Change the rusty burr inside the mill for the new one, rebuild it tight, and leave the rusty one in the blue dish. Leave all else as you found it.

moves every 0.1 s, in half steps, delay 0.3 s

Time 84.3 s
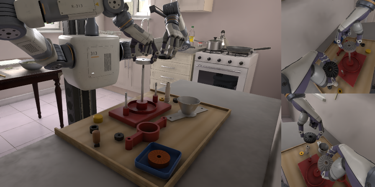C520 R504533444504597525598500482051t515513624i524579625m506580625r490543556l478542551e401501405 L529531470475597491467500594052t515487625i524420626m506420625r490457555l478458551e563525564

Lt504456485m499522493r500499500
Lt504462489i498520497m499519495r500499499l501500499
R500500500 Lt503469493i499516498m500516496
R501504502 Lt502477495i499512498m500512497
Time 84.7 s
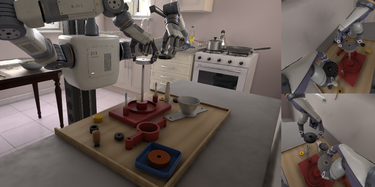C520 R504533444504597525598500482051t515513624i524579625m506580625r490543556l478542551e401501405 L529531470475597491467500594050t515485625i524420626m506420625r490458556l478458552e563525564

R501508502 Lt501482497i500509499m500509498
R501508502 Lt501486498i500507499m500507498
R500506500
R498506501 Lt501478497i499510499m500510498
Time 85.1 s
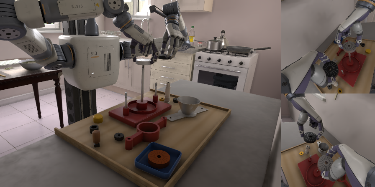C520 R504533444504597525598500482051t515513624i524579625m506580625r490543556l478542551e401501405 L529531470475597491467500594051t515486624i524419626m506420625r490457556l478458551e563525564

R498504501 Lt502467493i499515498m500515496r500500501l500500501
Lt504455485i498522495m499522493
Lt505455485i498523496m499523493
Lt505457486i498522496m499522494
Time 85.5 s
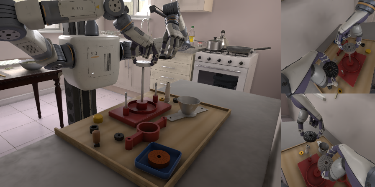C520 R504535444505597525598500482051t515513624i524579625m506580625r490543556l478542551e402501405 L529531470475597491467500594052t515487625i524420625m506420625r490457556l478458551e563525564

Lt505459487i498521496m500521494r500500499l500500499
Lt504465490i498518497m500518495
Lt503472493i499515498m500515496
Lt502479496i499511499m499511498
Lt501483497i499509499m499509498
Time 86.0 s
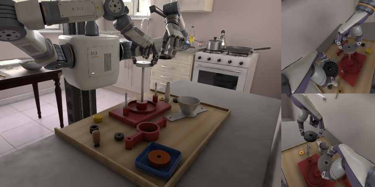C520 R504535444505597525598500482051t515513624i524579625m506580625r490543556l478542551e402502404 L529531470475597491467500594051t515485625i524419625m507420625r490457556l478458551e563525564

R500512500 Lt501486498i499507499m499508498
R500540500e496508495 Lt501484498i500508499
R497564500e497516492 Lt502477496i499511499m500511497
R499570498e498520491 L500498500t502474495i499512499m500512497
R500570500e501524489 Lt502473495
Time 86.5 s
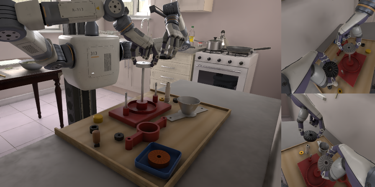C520 R504537444504597525598500482051t515513624i524579625m506580625r490543556l478542551e402502404 L529531470475597491467500594052t515487624i524419625m506420625r490457556l478458551e563525564

R500570500e501524489 Li499513498m500513497
R498570501e504524489
R498572501e505524491
R498570501e508524491
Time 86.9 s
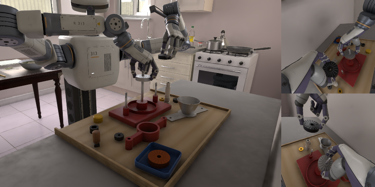C520 R504551444504597525598500482051t515513624i524579625m506580625r490543556l478542551e401506403 L529531470475597491467500594051t515486624i524420626m506420625r490457556l478458551e563525564

R500570500e508524491
R500558500e509522493
R498538501e508514497
R498518501t500512499i500494499m500494499
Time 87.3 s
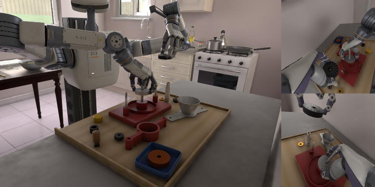C520 R504566444504597525598500482051t515513624i524579625m506580625r490543556l478542551e402510401 L529531470475597491467500594051t515487624i524420625m506420625r490457556l478458551e563525564

R498504501t500501500i500499500m500499500
Rt500498500i500502500m500502500
Rt500496500i500504500m500504500
R500496500t501492500i500510500m500510500r500499502l500499501
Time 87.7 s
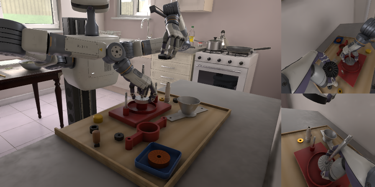C520 R504573444504597525598500482052t515512624i524579625m506580625r490543556l478542551e404514399 L529531470475597491467500594051t515487624i524420625m506420625r490457556l478458551e563525564

Rm500508500r501497503l500500503
R500498500t500496500m500505500r500498506l500499503
R500496500r500499504l501498506
R500490500r500500503 L493494495
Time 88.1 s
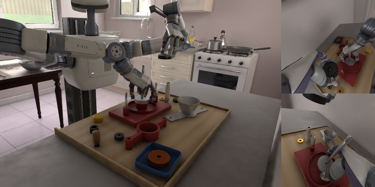C520 R504573444505597525598500482065t515506625i524586626m506587625r490542557l478541552e404514399 L529531470475597491467500594051t515487624i524420625m506420625r490457556l478458551e563525564

R498482501r500500502l500500503 L482486484
R499462496500498500500t500490500i500510500m500510500r500500502l500500502 L462478461
R500438487503496500500r500500502 L439474439
R503426465506492501500r500500502 L421478423
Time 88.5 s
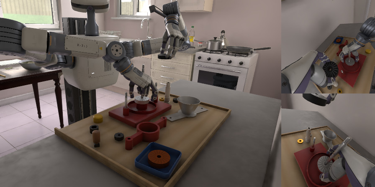C520 R504571444505597525598500482071t515504624i524589625m506590625r490540562l479539558e404513400 L528531469475597491467500594051t515487624i524420625m506420625r490457556l478458551e563524563

R506434434507490499500r500500502 L412486414e474458396
R511462407507490499500r500500502l501500501 L419502421e472468410
R513492390507490499500 L436518436e477484429
R513522388506490498500 L461530460e488500459
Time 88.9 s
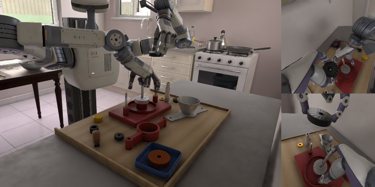C520 R505560440503596527599501486090t515494624i524599626m506599625r490540564l478539559e401512400 L516527457475597492467500594051t515487624i524420625m506420625r490457556l478458551e562519549

R516540388504490499500 L484532482
R514554395504490499500 L498524497
R513564403504490499500e524546491
R509566421504490499500
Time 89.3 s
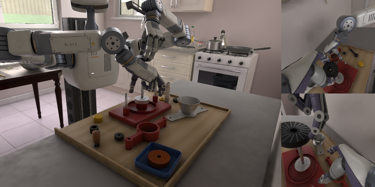C520 R507559419502595532600500493091t515494624i524599626m506599625r490540566l479539560e400519398 L504531445476597492467500594051t515487624i524420625m506420625r490457556l478458551e557515534

R506558447504490499500 L498496501
R503542472504492499500
R501524489
R500510497
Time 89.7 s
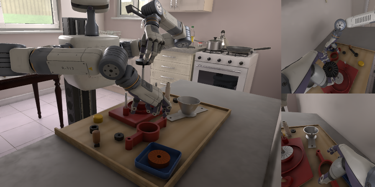C520 R509571401500593536600500500091t515494624i524599626m506599625r490540566l479539560e404528396 L505533445475597491467500594051t515487624i524420625m506420625r490457556l478458551e557516534

hold
hold
hold
hold
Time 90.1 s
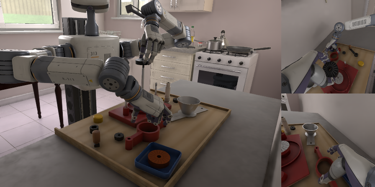C520 R510576399499593537600500502091t515494624i524599626m506599625r490540566l479539560e406533396 L504533446475597491467500594051t515487624i524420625m506420625r490457556l478458551e557516534

hold
hold
hold
L502498499
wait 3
L500500500
L499502498
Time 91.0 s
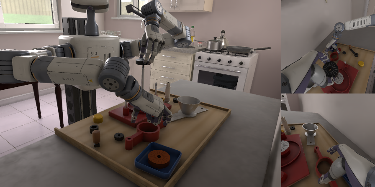C520 R510576399499593537600500502091t515494624i524599626m506599625r490540566l479539560e406533396 L505533445475597491467500594051t515487624i524420625m506420625r490457556l478458551e557516534

L500504497
L500504497498500501500
L502504499
L500506500
L500508500
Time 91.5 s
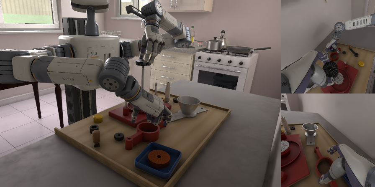C520 R510576399499593537600500502091t515494624i524599626m506599625r490540566l479539560e406533396 L505534445475597491467500594051t515487624i524420625m506420625r490457556l478458551e557517534

L500508500
hold
hold
hold
